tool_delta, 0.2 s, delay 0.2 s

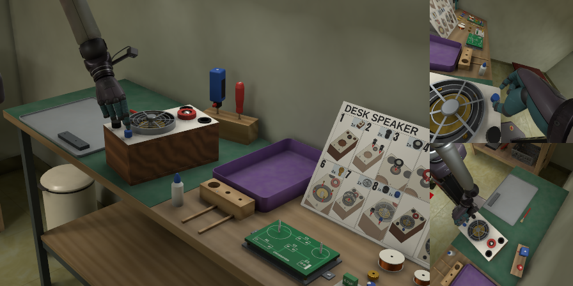R -243 647 1490, 25 96 -8, 29 -16 -94, 21, tips 15 22 124, 15 72 125, 6 43 74, -10 40 66, -22 39 59. Base. Camera 821, 0 43 90, 100 -1 0

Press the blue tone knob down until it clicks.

R500499500496485498501t500500500i500500500m500500500r500500499l500499499 B500500500
